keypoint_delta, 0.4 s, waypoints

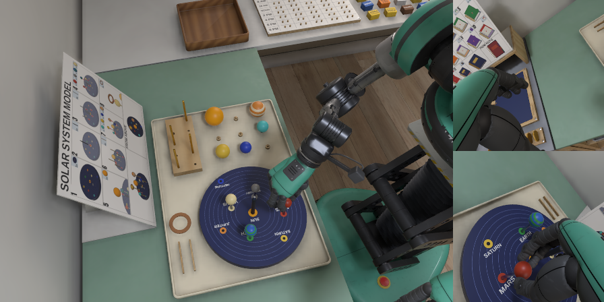R 131 809 377, 1 100 0, -83 1 -56, 19, tips 15 28 125, 24 62 126, 6 62 125, -10 42 59, -22 41 54. L 294 591 111, 0 100 0, 94 0 35, 96, tips 15 12 123, 21 -106 124, 4 -106 125, -12 -107 122, -28 -104 102. Base. Camera 911, -1 84 54, 100 2 0

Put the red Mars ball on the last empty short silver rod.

R500510501488500491512499507t501506499i499495499m500499499r500500500l500500500 L500500500 B500500500
